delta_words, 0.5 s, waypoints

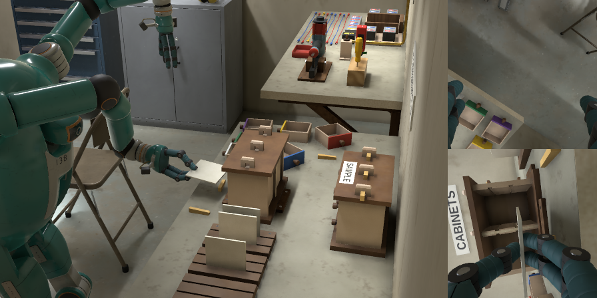R -110 816 1535, 90 14 -42, -9 99 12, 0, tips 0 -8 144, 12 6 147, -12 7 146. L -207 601 1940, 1 100 0, -31 0 95, 126, tips 0 75 145, 12 -74 147, -12 -74 147. Base. Camera 885, -1 44 90, 100 2 0

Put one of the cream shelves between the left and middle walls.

R right 44 down 6 away 33 tipnear 4 ccw 4 tipright 2t500525484i500478488m500480489 L right 0
